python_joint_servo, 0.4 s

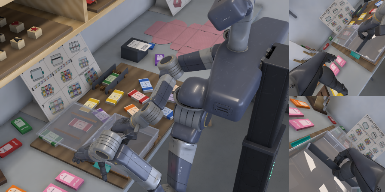R joints -14 61 -90 85 19 -92 92, 402 151 46, 10 -4 -99, 99 13 9, 14, tips 15 32 124, 24 60 125, 7 61 126, -10 40 60, -22 40 55. L joints 90 37 -40 115 65 -109 -31, 342 402 173, 0 0 -100, -94 34 0, 96, tips 15 12 123, 21 -106 124, 4 -106 125, -13 -107 122, -28 -104 102. Torso joints 591. Base. Camera -250 1098 1188, 39 -68 -62, -87 -50 0
right.servo_j([-0.249, 1.071, -1.578, 1.484, 0.339, -1.605, 1.606])
right.gripper.move(0.014)
right.move_thumb(0.015, 0.032, 0.124)
right.move_index(0.024, 0.060, 0.125)
right.move_middle(0.007, 0.061, 0.126)
right.move_ring(-0.010, 0.040, 0.060)
right.move_little(-0.022, 0.040, 0.055)
left.servo_j([1.574, 0.653, -0.704, 2.002, 1.127, -1.903, -0.537])
left.gripper.move(0.096)
left.move_thumb(0.015, 0.012, 0.123)
left.move_index(0.021, -0.106, 0.124)
left.move_middle(0.004, -0.106, 0.125)
left.move_ring(-0.013, -0.107, 0.122)
left.move_little(-0.028, -0.104, 0.102)
torso.move(0.591)
base.move(0.000, 0.000, 0.000)

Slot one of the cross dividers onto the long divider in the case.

right.servo_j([-0.169, 1.140, -1.545, 1.582, 0.407, -1.654, 1.561])
right.gripper.move(0.032)
right.move_thumb(0.015, 0.023, 0.124)
right.move_index(0.024, 0.070, 0.126)
right.move_middle(0.006, 0.071, 0.126)
right.move_ring(-0.010, 0.041, 0.065)
right.move_little(-0.021, 0.039, 0.059)
left.servo_j([1.573, 0.654, -0.704, 2.003, 1.127, -1.903, -0.534])
